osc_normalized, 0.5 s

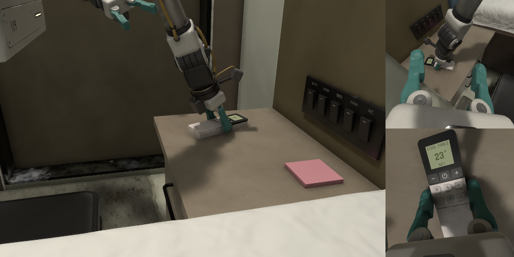R 540 79 20, 41 15 -90, 33 -94 0, 49. L 364 177 267, 58 -75 -33, -81 -46 -37, 72. Camera 288 -645 334, 23 89 -40, 97 -24 1

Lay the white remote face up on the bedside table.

[0.002, 0.003, -0.003, 0.000, 0.000, 0.000, -0.96, 0.000, 0.000, 0.000, 0.000, 0.000, 0.000, -1.00]
